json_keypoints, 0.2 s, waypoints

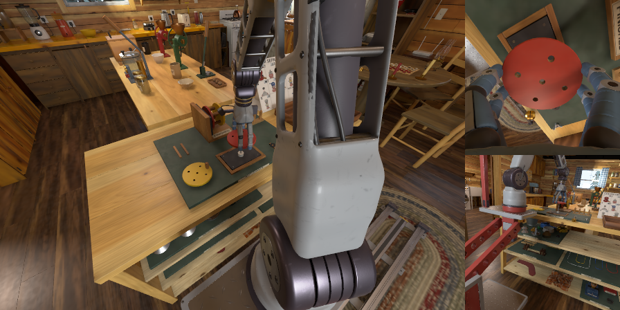R 710 -195 955, 1 0 -100, 91 -41 1, 108, tips 19 -62 148, 18 61 148, -18 62 148, -18 -62 148. Base. Head -34 44. Camera 279 144 1385, 59 -40 -70, -56 -83 0
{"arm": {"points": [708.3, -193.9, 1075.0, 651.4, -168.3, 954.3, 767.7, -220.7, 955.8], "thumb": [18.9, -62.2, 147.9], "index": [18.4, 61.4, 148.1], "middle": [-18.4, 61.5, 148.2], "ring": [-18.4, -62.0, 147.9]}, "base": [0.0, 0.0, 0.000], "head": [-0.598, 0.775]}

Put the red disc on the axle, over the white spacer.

{"arm": {"points": [708.2, -193.9, 1009.1, 658.3, -171.3, 888.4, 760.8, -217.5, 889.8], "thumb": [17.9, -47.2, 149.8], "index": [18.4, 36.4, 150.1], "middle": [-18.4, 37.5, 150.3], "ring": [-18.4, -35.0, 149.9]}, "base": [0.0, 0.6, 0.000], "head": [-0.580, 0.778]}
